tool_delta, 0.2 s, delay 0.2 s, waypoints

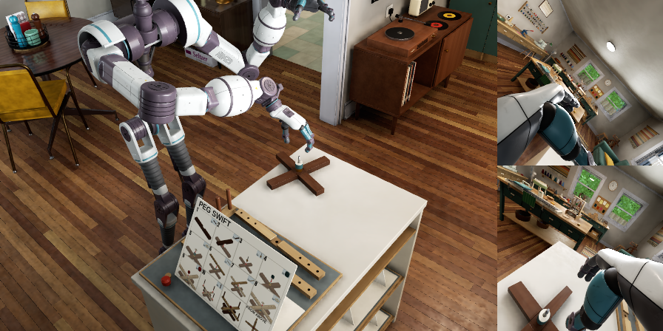R 128 1127 1494, 11 99 -3, 76 -11 -64, 84, tips 22 7 153, 33 110 154, 9 113 154. L 219 769 1870, 2 12 -99, -100 2 -2, 119, tips 21 14 152, 30 -130 154, 6 -130 154. Base. Camera 1329, -4 64 77, 100 6 0

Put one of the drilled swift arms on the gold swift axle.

R447521488466520545469t500516500i500482500m500482500 L501500501500500500500 B500500500
